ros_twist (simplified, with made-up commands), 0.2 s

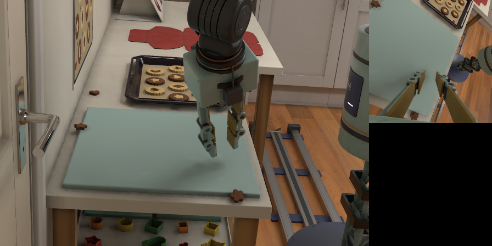R 547 463 869, -13 -43 -89, -90 -33 29, 38. Camera 685 1638 1399, -4 -92 -39, -100 2 7

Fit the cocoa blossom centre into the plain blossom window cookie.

twist: {linear: {x: -0.038, y: 0.232, z: 0.002}, angular: {x: -0.24, y: -0.41, z: -0.30}}
gripper: {position: 0.038}
